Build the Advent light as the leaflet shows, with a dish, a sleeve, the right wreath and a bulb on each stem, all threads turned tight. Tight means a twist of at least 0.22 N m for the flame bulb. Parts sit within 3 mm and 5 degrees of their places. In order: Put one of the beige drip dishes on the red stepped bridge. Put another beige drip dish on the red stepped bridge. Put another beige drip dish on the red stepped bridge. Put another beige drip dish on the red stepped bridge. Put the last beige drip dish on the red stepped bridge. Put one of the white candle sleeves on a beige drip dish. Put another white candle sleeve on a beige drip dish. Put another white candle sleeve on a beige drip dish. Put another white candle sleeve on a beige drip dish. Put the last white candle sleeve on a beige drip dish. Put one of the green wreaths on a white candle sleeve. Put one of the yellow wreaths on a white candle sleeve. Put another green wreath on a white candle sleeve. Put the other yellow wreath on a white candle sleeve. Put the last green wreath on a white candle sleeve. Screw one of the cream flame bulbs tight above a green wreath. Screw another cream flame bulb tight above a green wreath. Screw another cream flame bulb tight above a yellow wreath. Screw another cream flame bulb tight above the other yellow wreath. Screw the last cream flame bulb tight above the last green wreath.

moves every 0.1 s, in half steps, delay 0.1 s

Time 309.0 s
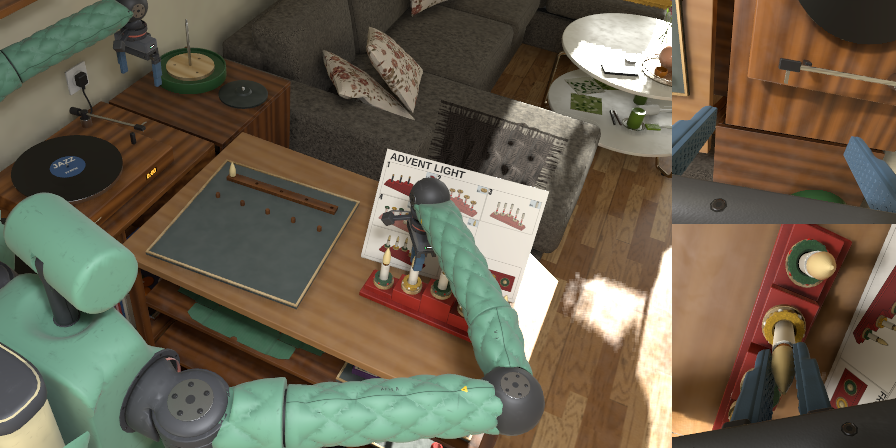C543 R568803541500600500497500600018e590756416 L382768679500600500413500550110e294739591

R499498498500608500500
R499498498500608500500e499498511
R500498500500606500500
R500498500500608500500
R502498499500608500500e499496511
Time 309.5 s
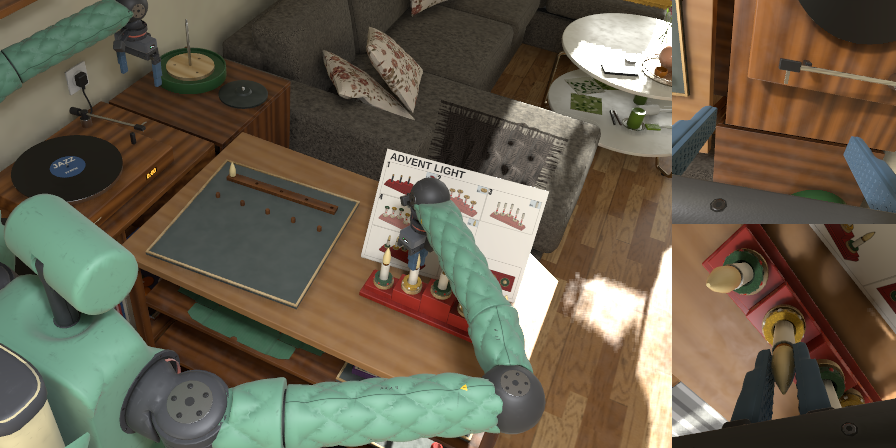C543 R568804541500600500589500545018e590755416 L382768679500600500413500550110e294739591

R500498497500608500500
R502498499500608500500
R500498500500608500500
R500498500500610500500e499496514
R502498499502608499500
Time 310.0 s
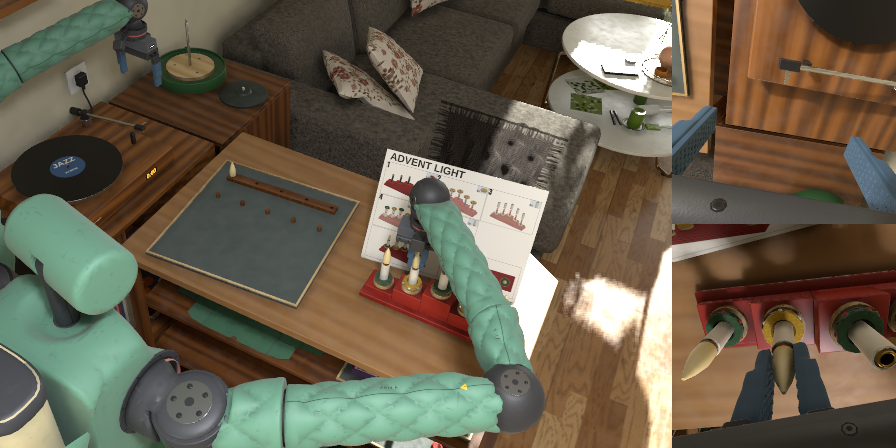C543 R568804541500600500584500446018e590754416 L382768679500600500413500550110e294739591

R502498499502592499500
R502498499500564500500
R502498499500546500500e499498514
R502498499500540500500
R502498499500540500500
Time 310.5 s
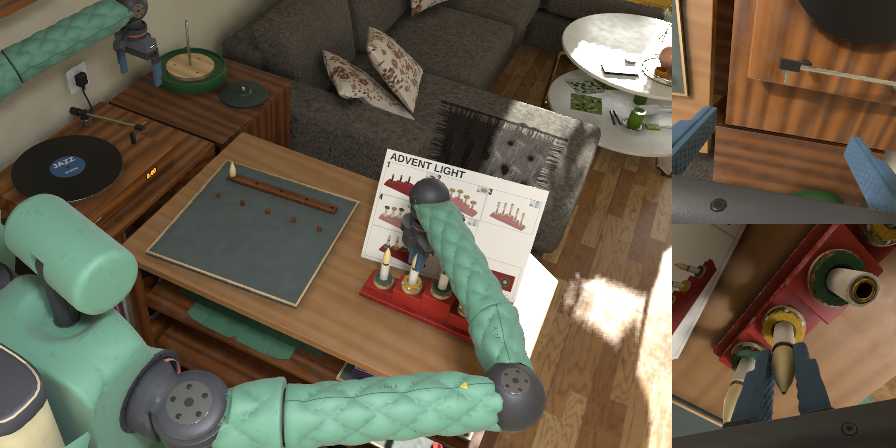C543 R568804541500600500539500408018e589753416 L382768679500600500413500550110e294739591

R502498499500540500500
R502496499500540500500
R500496497502542499500
R499496498502532499500e499496511
R499498498500516500500
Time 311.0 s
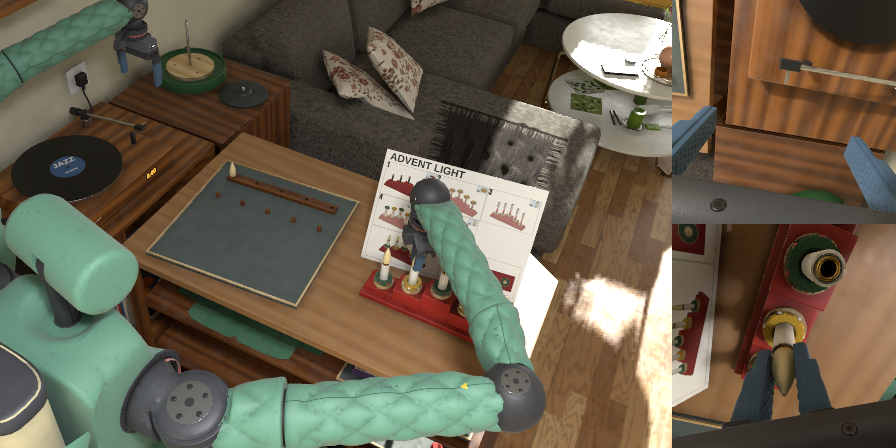C543 R568804541500600500505500400018e589753416 L382768679500600500413500550110e294739591

hold
hold
R499496498500502500518
hold
hold
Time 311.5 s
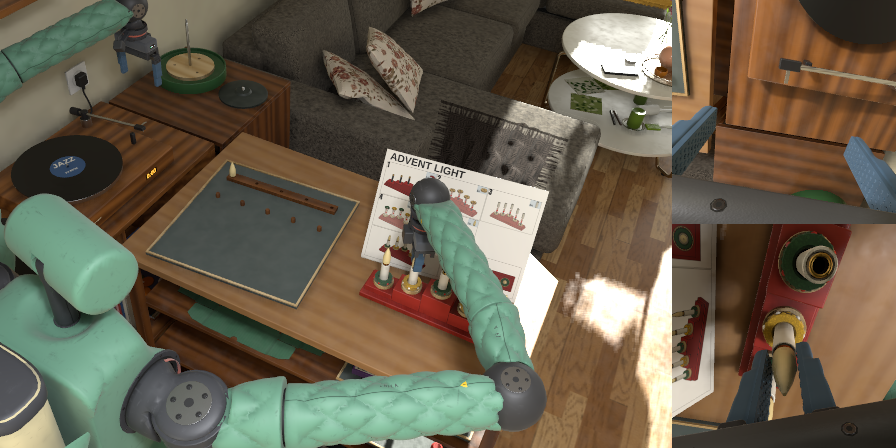C543 R568804541500600500503500400036e589752416 L382768679500600500413500550110e294739591

hold
R500494497
R500476497500494500500
R499452498500486500500
R497426500500480500500
R491412505500474500500
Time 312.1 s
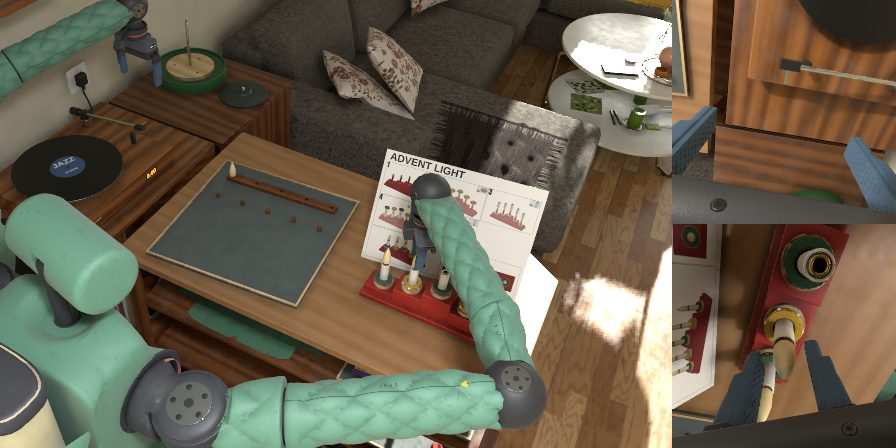C543 R568797541500600500510500400036e589750417 L382768679500600500413500550110e294739591

R464444532500470500500e494478553
R435486557500468500500e490484583
R421512571500470500500e486492600
R420516572500470500500e483496602
R422516568500470500500e482502595
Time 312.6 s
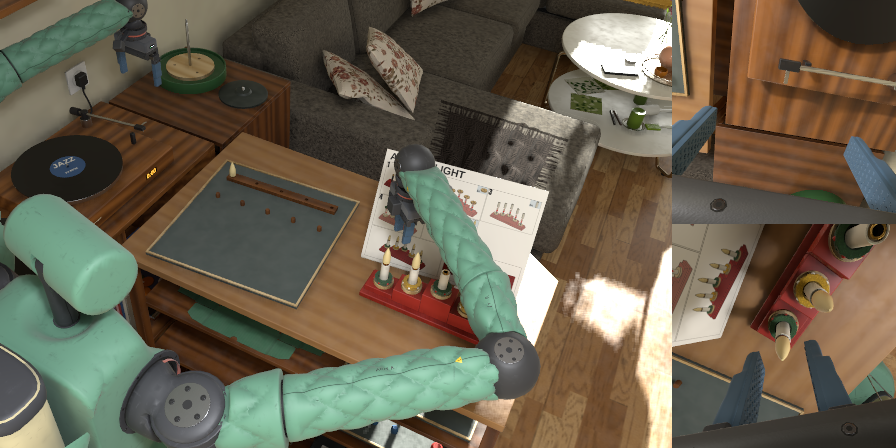C543 R554789554500600500537500407036e586745434 L382768680500600500413500550110e294739591

R420516570501468502500e478504599
R420518570501468502500
R423518570500470500500
R424518569502470499500
R423516567503470500500
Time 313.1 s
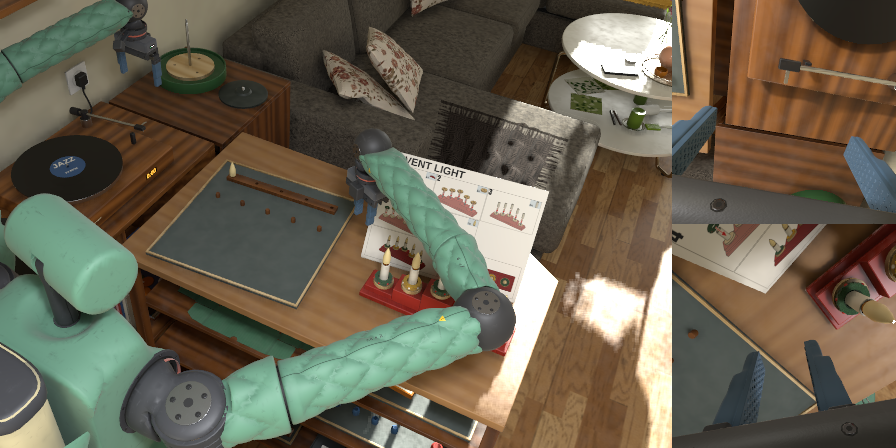C543 R534794572500600499560499420036e581745455 L382768679500600500413500550110e294739591

R423514567501470502500e458506595
R422516568501470502500
R423516570500470500500
R423518570500470500500
R421516571503468500500
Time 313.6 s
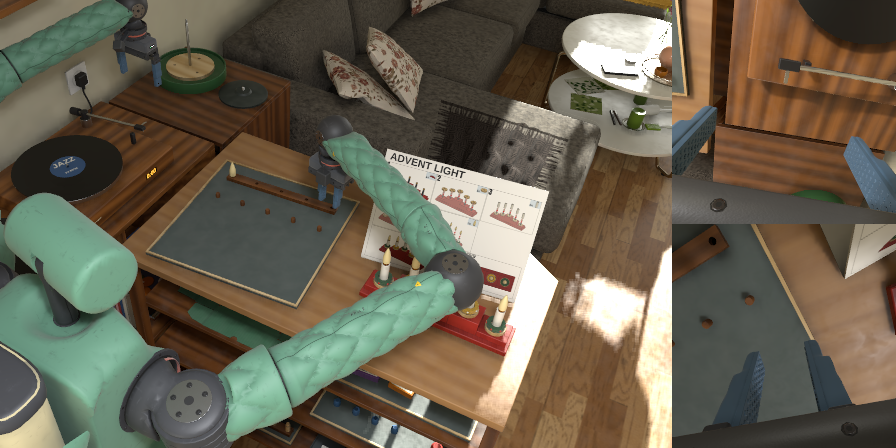C543 R511800594500600499582499443036e567747484 L382768679500600500413500550110e294739591

R423516570503470500500
R425516566502470499500
R422516568500468500500
R423516567501470502500
R423516567503470500500e421516580
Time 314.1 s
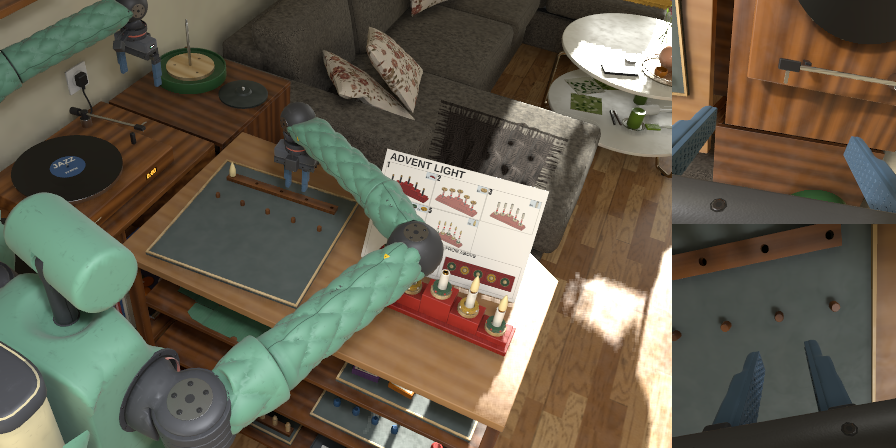C543 R489805614500600499595500470036e550751505 L382768679500600500413500550110e294739591

R423518570503470500500
R421516571503470500500
R424516569502470499500
R423514570502470499500
R424516569501470502500
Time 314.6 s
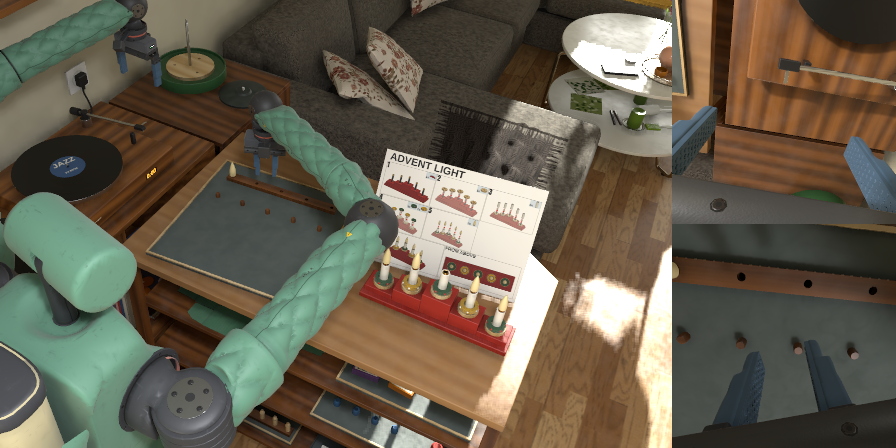C543 R468810634500600499600500499036e527754524 L382768679500600500413500550110e294739591

R425516566501470502500
R428518563503470500500
R435518557502474499500
R452516545502480499500
R471512525503488500500
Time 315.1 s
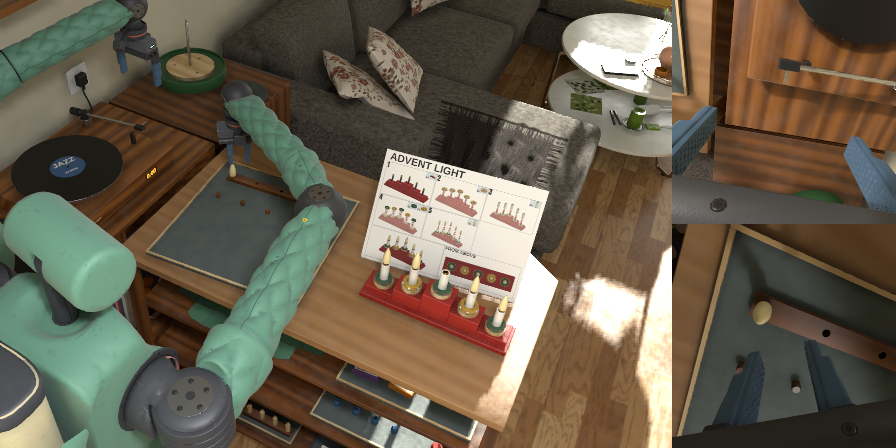C543 R448816652500600499597500525036e501758537 L382768679500600500413500550110e294739591

R488506511503494500500
hold
hold
hold
R500498497
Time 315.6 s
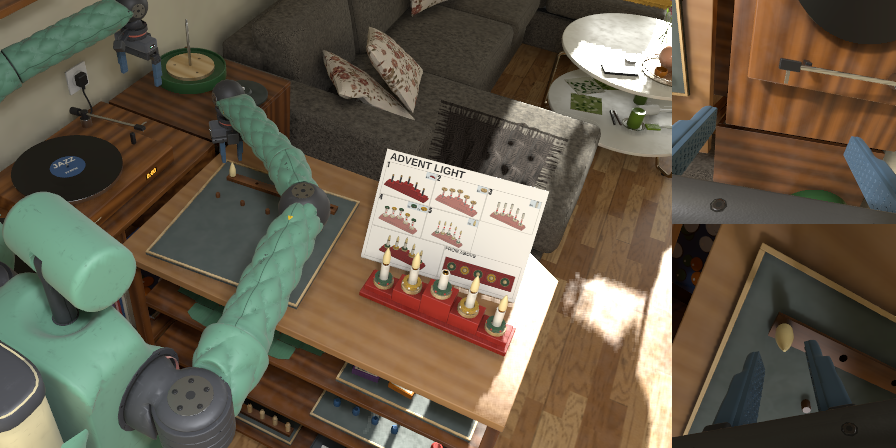C543 R445818654500600500596500529036e499759538 L382768679500600500413500550110e294739591

hold
hold
R503496495
hold
hold
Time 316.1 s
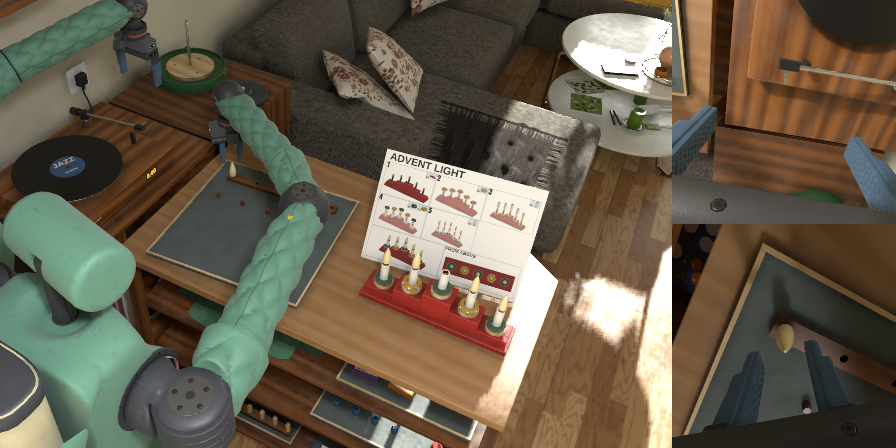C543 R446818654500600500596500529036e499759538 L382768679500600500413500550110e294739591

hold
R502516499
R502536499
R500548497
R500546497
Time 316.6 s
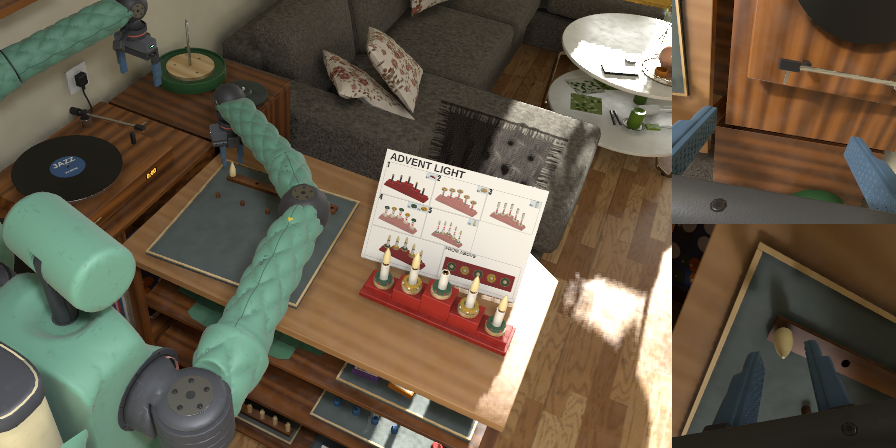C543 R446822655500600500596500529036e499762538 L382768679500600500413500550110e294739591

R500538497
R500522497
R499510496
hold
hold
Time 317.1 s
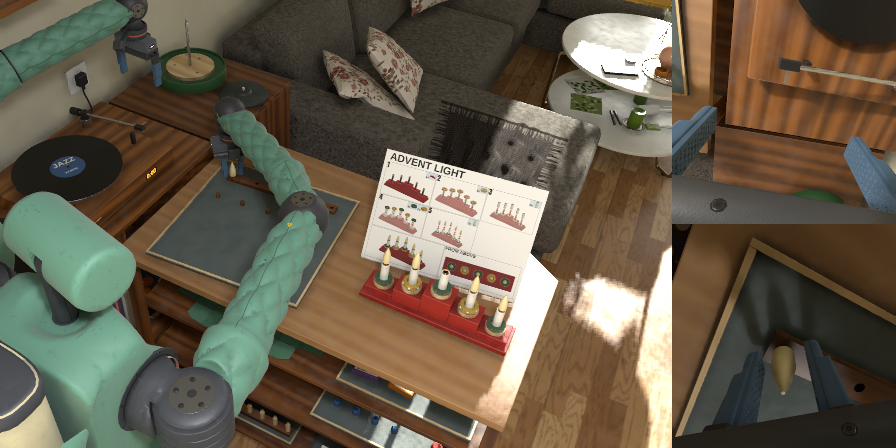C543 R446832655500600500596500529036e499766538 L382768679500600500413500550110e294739591

R502496496500500500473
hold
hold
R500496497
hold
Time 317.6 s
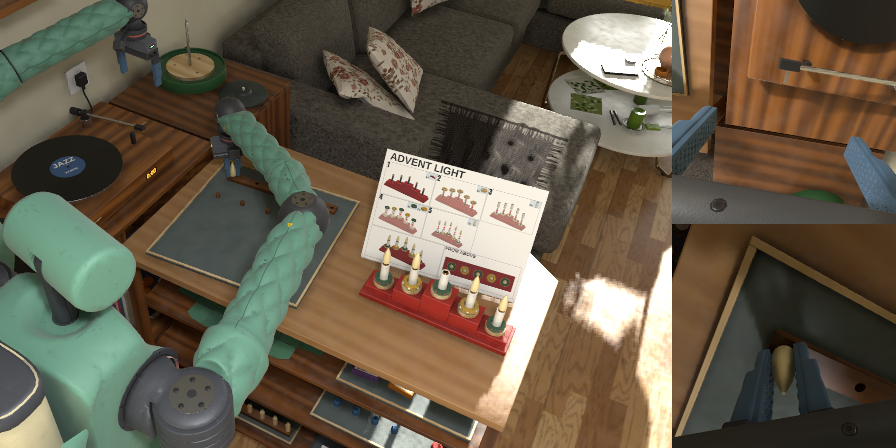C543 R446832655500600500596500529018e499766538 L382768679500600500413500550110e294739591

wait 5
R500494497
hold
hold
hold
R502474496500492500500
R506454492500484500500
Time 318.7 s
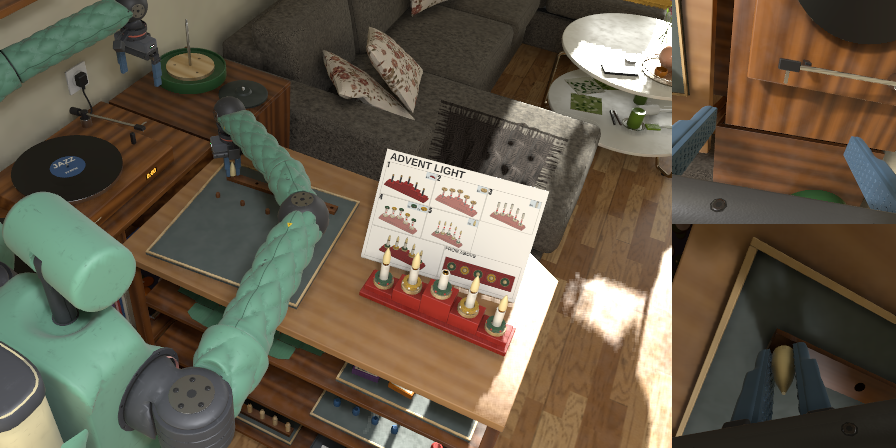C543 R446831655500600500595500530018e499766539 L382768679500600500413500550110e294739591

R529446472500476500500
R554454450500472500500
R572464437500468503500
R578472432498466501500
R580476430498466501500
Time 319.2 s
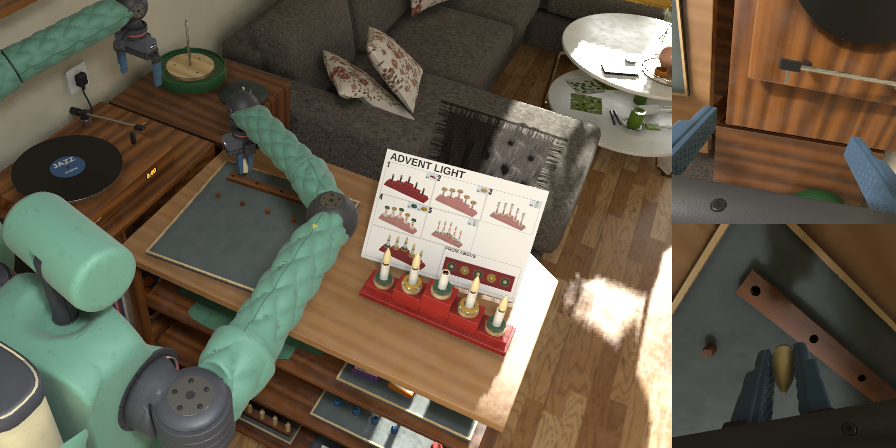C543 R458820644500600501585500553018e514760532 L382768679500600500413500550110e294739591

R580476427498466501500
R580476427498466501500
R583476428497466500500
R583476428497466500500
R583476428500466500500
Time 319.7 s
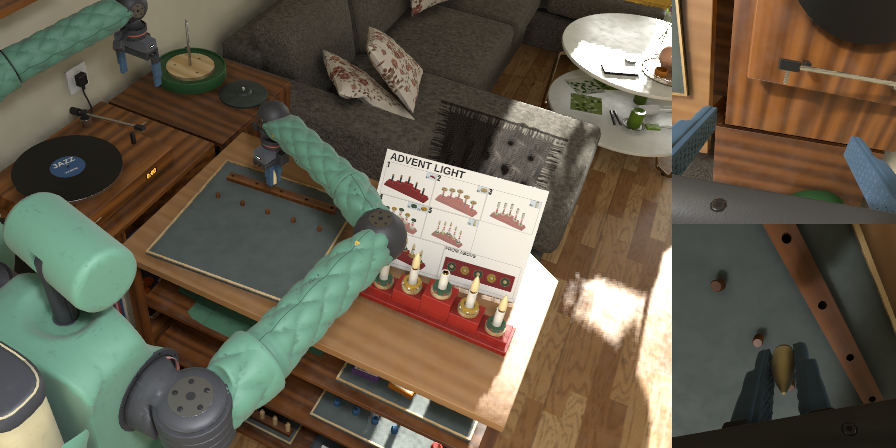C543 R479814625500600500564500577018e539757516 L382768679500600500413500550110e294739591

R583476428500464500500
R579476429498466501500e558498439
R580476430497466500500e554494437
R580476430499466498500
R581476429500466500500
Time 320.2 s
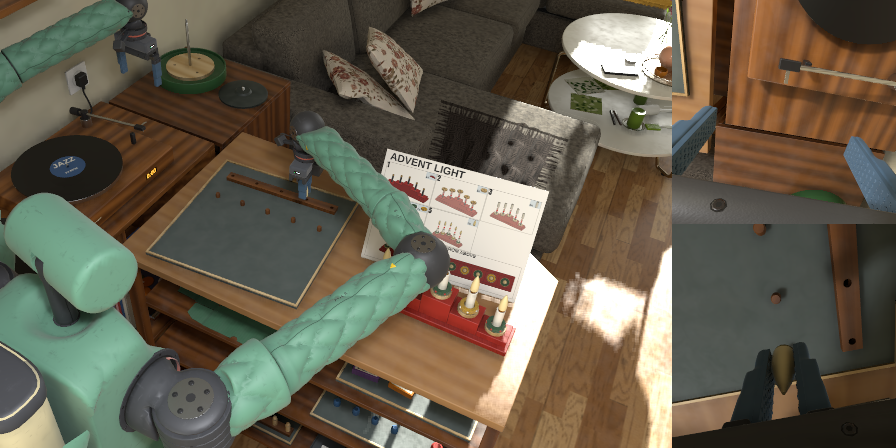C543 R501808606500600500535500594018e559754496 L382768679500600500413500550110e294739591

R580476430498468501500
R583476428498466501500
R580474427500466500500
R580474427500466500500
R580476430499466498500e533498431
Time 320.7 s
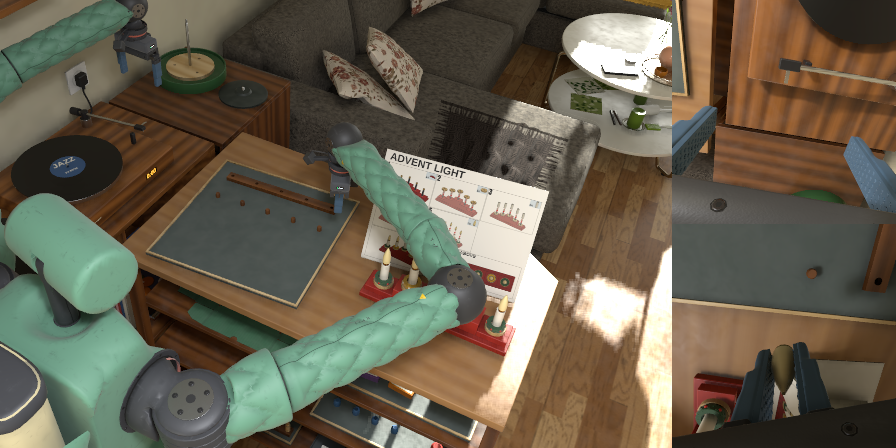C543 R526801585500600501500499600018e576754468 L382768679500600500413500550110e294739591

R578478432497466500500e529494432
R579476429498466501500
R581478429500468500500
R581476429500466500500
R580476427500466500500
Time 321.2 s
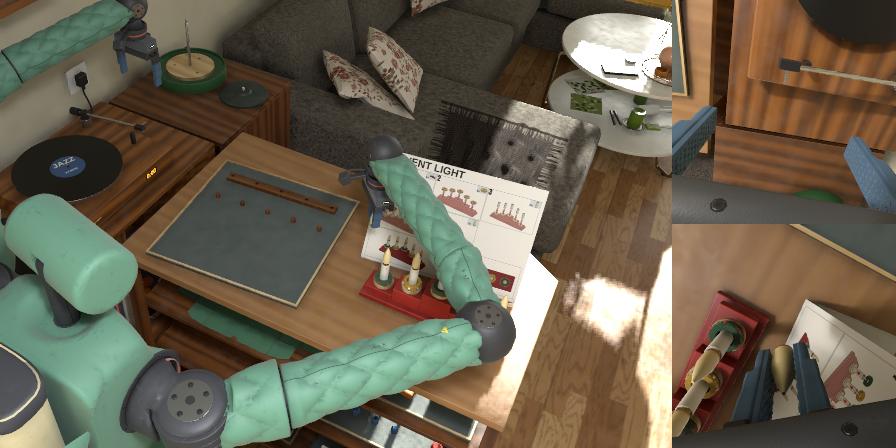C543 R545796569500600500471500596018e583753450 L382768679500600500413500550110e294739591

R580474430500466500500
R581476429499466498500e513498436
R577478430499466498500
R579476429500466500500
R581478429500466500500
